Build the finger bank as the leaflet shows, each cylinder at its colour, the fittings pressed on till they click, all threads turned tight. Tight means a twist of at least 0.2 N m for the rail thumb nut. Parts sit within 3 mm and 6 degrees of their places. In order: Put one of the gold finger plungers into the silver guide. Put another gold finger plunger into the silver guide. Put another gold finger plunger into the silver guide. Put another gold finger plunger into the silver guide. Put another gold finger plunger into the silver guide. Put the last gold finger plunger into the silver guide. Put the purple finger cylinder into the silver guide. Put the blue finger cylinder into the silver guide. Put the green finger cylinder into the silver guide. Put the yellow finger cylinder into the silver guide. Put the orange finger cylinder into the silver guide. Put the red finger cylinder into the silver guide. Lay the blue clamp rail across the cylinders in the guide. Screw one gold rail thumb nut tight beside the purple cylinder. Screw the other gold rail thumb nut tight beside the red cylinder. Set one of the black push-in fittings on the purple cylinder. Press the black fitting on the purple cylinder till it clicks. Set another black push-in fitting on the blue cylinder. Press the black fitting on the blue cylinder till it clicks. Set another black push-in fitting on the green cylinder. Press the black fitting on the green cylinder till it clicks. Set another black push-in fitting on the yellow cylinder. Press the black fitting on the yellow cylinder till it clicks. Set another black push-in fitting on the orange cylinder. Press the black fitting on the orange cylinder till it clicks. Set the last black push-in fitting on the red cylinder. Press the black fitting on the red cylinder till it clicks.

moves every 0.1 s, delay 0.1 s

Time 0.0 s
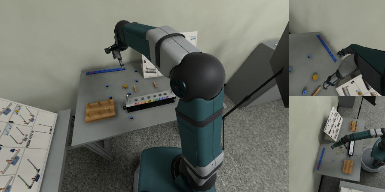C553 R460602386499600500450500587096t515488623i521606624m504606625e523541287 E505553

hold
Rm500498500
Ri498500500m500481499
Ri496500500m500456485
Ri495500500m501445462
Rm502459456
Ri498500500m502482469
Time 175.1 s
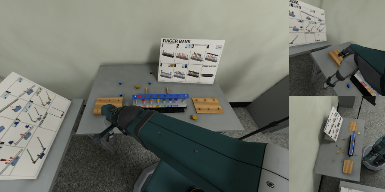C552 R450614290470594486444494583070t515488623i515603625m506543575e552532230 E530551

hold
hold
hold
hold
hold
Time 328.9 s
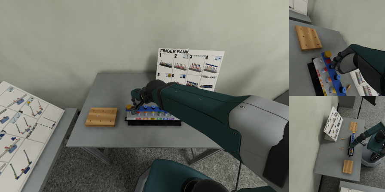C550 R489620329500600500448500585000t514544622i524552625m506556625e550533237 E522550

Rt501479502i500518501m500514500
Rt500478503i500518501m500516501
Rm500509501
Rt500494500
hold
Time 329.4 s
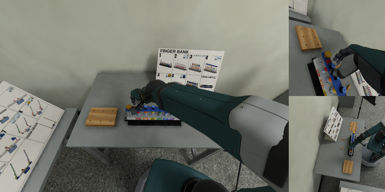C550 R489620329500600500448500585034t515523625i524571625m506572625e550533237 E522550

hold
hold
R500498500
R500490500
R500480499
R501469498
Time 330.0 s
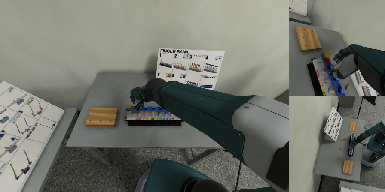C550 R489616329500600500448500585034t515522624i524571625m506572625e551533235 E522550

R501459498
R503453495
R505452492
R506460491
R505471492
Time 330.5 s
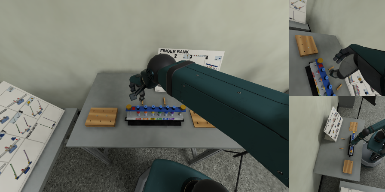C550 R491593326500600500448500585034t515522624i524571625m506572625e555534227 E522550

R503485496
R501495499
hold
R500500500
hold
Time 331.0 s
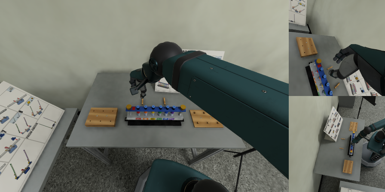C550 R492589325500600500448500585034t515522624i524571625m506572625e556534226 E522550

hold
hold
hold
hold
hold
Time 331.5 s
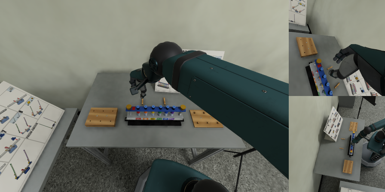C550 R492589325500600500448500585034t515522624i524571625m506572625e556534226 E522550

done
